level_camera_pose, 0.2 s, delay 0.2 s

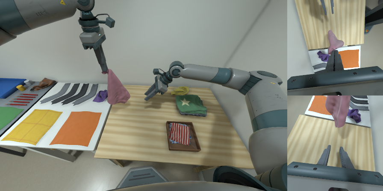R 21 481 443, -57 82 3, 3 -2 100, 36. L -202 265 441, 0 100 -1, -2 -1 -100, 2. Base. Camera 660, 0 73 68, 100 0 0
R505620361443582503503498600036 L450566360500600499498499400002 B500500500

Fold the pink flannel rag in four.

L450566360500600499498499400003
